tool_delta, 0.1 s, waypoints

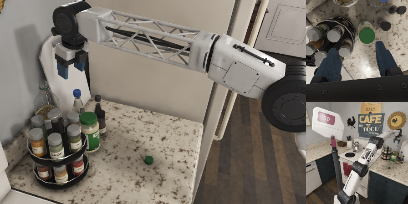R -241 444 782, -17 98 11, 53 0 85, 62. Camera 816, 5 58 82, 100 -9 0

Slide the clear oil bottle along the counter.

R545492530501504494500
